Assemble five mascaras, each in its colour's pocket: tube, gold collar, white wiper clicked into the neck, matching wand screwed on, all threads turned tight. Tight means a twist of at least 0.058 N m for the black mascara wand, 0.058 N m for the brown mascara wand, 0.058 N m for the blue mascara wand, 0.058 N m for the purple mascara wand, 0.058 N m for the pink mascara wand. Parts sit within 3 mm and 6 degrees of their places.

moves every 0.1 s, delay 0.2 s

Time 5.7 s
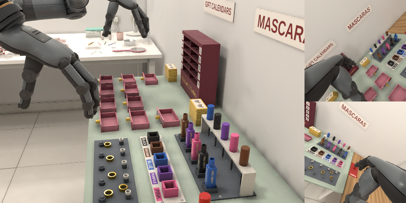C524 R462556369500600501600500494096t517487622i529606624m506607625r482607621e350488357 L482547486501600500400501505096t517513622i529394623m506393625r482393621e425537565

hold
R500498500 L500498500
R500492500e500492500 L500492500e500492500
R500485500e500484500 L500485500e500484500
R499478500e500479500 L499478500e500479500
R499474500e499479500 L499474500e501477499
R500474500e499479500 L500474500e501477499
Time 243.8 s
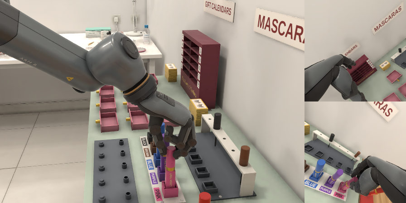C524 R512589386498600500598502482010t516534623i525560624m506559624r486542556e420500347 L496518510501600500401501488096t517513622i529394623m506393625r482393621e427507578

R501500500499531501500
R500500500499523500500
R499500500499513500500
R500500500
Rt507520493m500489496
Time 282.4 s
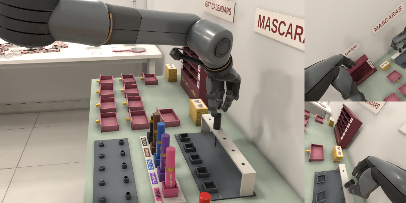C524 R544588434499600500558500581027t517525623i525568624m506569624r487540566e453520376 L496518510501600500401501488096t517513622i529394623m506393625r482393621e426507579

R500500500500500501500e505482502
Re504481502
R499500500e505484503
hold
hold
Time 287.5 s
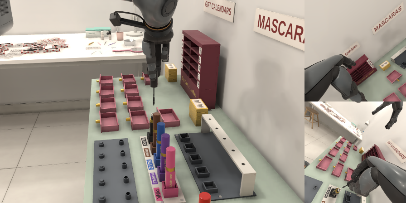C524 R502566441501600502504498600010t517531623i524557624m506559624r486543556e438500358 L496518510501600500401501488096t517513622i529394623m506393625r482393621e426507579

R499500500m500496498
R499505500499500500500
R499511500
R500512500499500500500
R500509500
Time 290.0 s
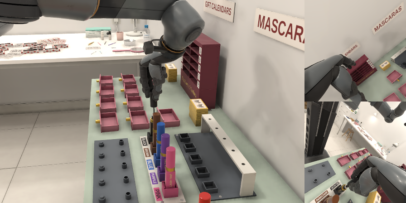C524 R502581441499600502442498581011t517531623i524557625m506559624r486543556e451512371 L496518510501600500401501488096t517513622i529394623m506393625r482393621e426507579

R500505500500483500500
R501505500500483500500
R501505499499483500500e509501516
R500505499499483500500
R500505500500483500500
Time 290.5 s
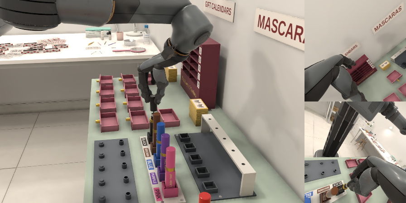C524 R502583441499600501419498558011t516531623i524557625m506559624r486543556e456514379 L496518510501600500401501488096t517513622i529394623m506393625r482393621e426507579

R500505500500483500500
R500506500500483500500
R500505500499483499500
R500505500499483499500
R500503500500483500500
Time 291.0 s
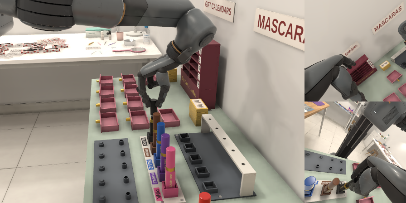C524 R502586440498600501404498529011t516531623i524557625m506559624r486543556e459516386 L496518510501600500401501488096t517513622i529394623m506393625r482393621e426507579

R500503500500484500500e504497511
R501503500500490500500
R500504500
R499503500499506500500
R499502500500515499500
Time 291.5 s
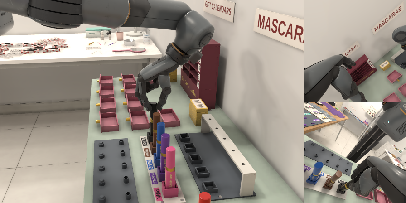C524 R502588440499600500400499505011t516531623i524557625m506559624r486543556e461516391 L496518510501600500401501488096t517513622i529394623m506393625r482393621e426507579

R499502500500525500500t501510497i500493497m500496498
R499502500500534500500t501512497
R500502500500542500500m500495498
R499502500500548500500e482495463
R499502501500550500500
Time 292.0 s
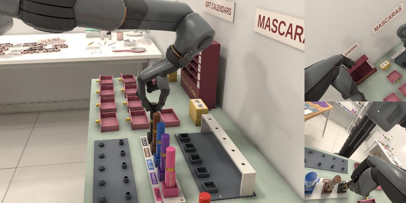C524 R502589441500600500410500544010t516531623i524556625m506559624r486543556e456517381 L496518510501600500401501488096t517513622i529394623m506393625r482393621e426507579

R499502501501551500500t502512496
R499502501501551500500e475487465
R500502501501550501500
R500502501501545500500
R500502500501540500500
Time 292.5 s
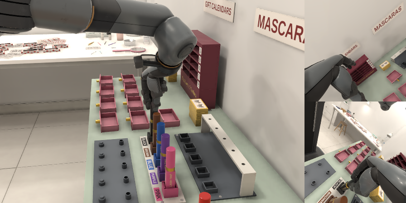C524 R502589441500600499481501598010t516531623i524556624m506559624r486543556e444511363 L496518510501600500401501488096t517513622i529394623m506393625r482393621e427507579

R500502500501537500500
R500502501501535500500
R499502502501534501500
R499502501501534501500
R500501501500538500500
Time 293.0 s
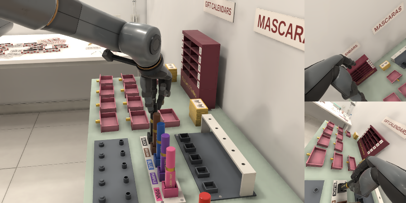C524 R502589441499600499549501587010t516531623i524556624m506558624r486543556e437507356 L496518510501600500401501488096t517513622i529394623m506393625r482393621e427507579

R500501501500541500500
R501501501500545499500
R502501501500548499500
R502501500500550500500
R501501500500550500500
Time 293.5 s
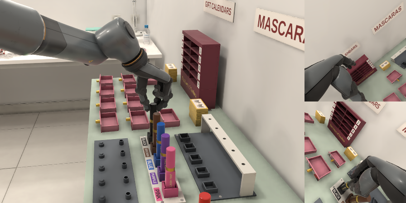C524 R503589442499600499596501529010t516531623i524556624m506558624r486543556e436520358 L496518510501600500401501488096t517513622i529394623m506393625r482393621e427507579

R501501500500550499500
R501501499499548499500
R500501500499532500500
R499501500500513500500t503513497m500496499
R499501500500503500500
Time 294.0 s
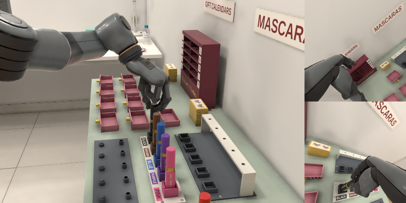C524 R503589442499600500584501446010t516531623i524556624m506558624r486543556e445534372 L496518510501600500401501488096t517513622i529394623m506393625r482393621e427507579

hold
R500501500500501500500
R500501500500513500500e504503510
R500501500500525500500
R501501500500521500500
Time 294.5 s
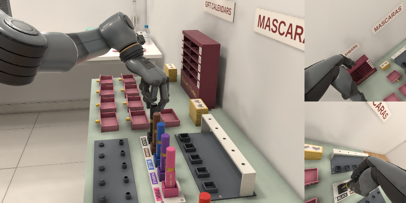C524 R503589441499600500579500439010t517531623i524557625m506559624r486543556e446535374 L496518510501600500401501488096t517513622i529394623m506393625r482393621e426507579

hold
hold
hold
R498499500500503500500t501507499i500496499m500497499
R498497501500505500500t500501500i500499500m500499500
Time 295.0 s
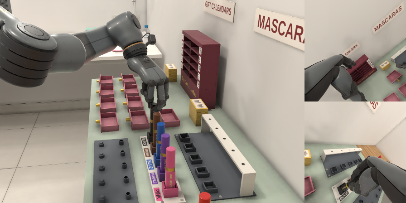C524 R503589441499600500563500422010t517531623i524557625m506559624r486543556e447538379 L496518510501600500401501488096t517513622i529394623m506393625r482393621e426507579

Rt500499500i500501500m500501500
R500498500500498500500t500499500i500501500m500502500
R499499500500489500500t500499500i500502500m500503500
R499499500500479500500t500498500i500503500m500503500
R499500500500466501500t500497500i500504500m500503500e491481472
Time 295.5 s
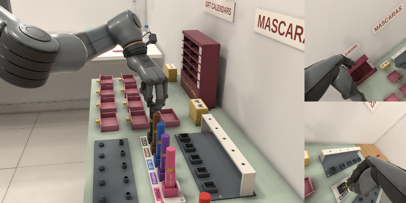C524 R503588442499600500562500422014t517529624i525559625m506560625r486543556e447538378 L496518510501600500401501488096t517513622i529394623m506393625r482393621e426507579

R499500499500456501500i501506500m500504500r500499503
R499500499501451500500t500501500r500499505
R499500500501449500500r500499505e478472465
R499500500501448500500r500499506
R499499500501449500500r500499505
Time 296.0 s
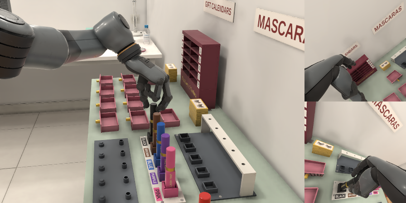C524 R503588442498600499599501483022t517527624i525565625m506565625r487542560e439525361 L496518510501600500401501488096t517513622i529394623m506393625r482393621e426507579

R499499499501450501500r500499504e490468485
R500499499502452501500r500500503e498465493
R501499499502458500500
R501499499501464500500r500500501
R501500499501467500500
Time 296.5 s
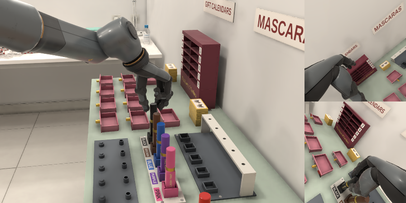C524 R502588441498600499573502569021t517528624i525566625m506566625r487540566e435509355 L496517510501600500401501488096t517513622i529394623m506393625r482393621e426506579

R501499499501467500500
R500500500500466500500e511505509
R500499501500465500500e511520511
R499500500500460501500
R500500499500454501500
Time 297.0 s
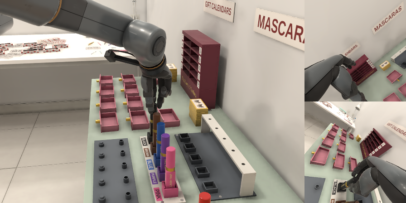C524 R502589441500600499518501598021t517528624i525566625m506566625r487540567e441509360 L496518510501600500401501488096t517513622i529394623m506393625r482393621e426507579

R500500500500450500500
R501499501500449500500
R500500500499449500500e527507540
R500500500499449500500
R501500500499449500500e521499542
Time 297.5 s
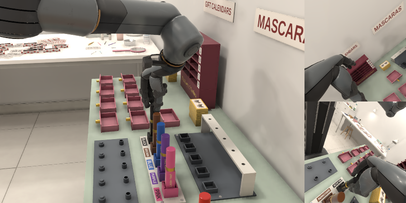C524 R502588441499600501435499576021t517528624i525566625m506566625r487540567e453517376 L496518510501600500401501488096t517513622i529394623m506393625r482393621e426507579

R501500500499449500500
R501500499499449500500e513498535
R500500499499449500500e510494528
R501500500499449499500e508486522
R501500500499450499500e506482516
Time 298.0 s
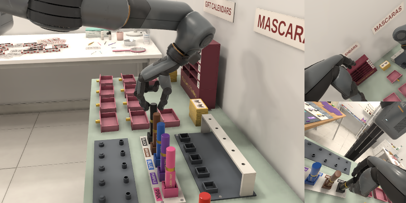C524 R502588441498600501400498492021t517528624i525566625m506566625r487540567e462516395 L496518510501600500401501488096t517513622i529394623m506393625r482393621e426507579

R501499500499454499500
R500500500499462499500e503482506
R499501500500476500500
R500499500500491500500
hold
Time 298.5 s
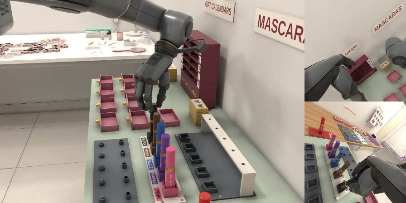C524 R503588441499600500438499422021t517528624i525566625m506566625r487540567e464507400 L496518510501600500401501488096t517513622i529394623m506393625r482393621e426507579

hold
Rt500502500i500497500m500498500
Rt500506500i499494500m500494500
Ri499493500
Rt500505500i499493500m500494500
Rt500500499i500498499m500494499
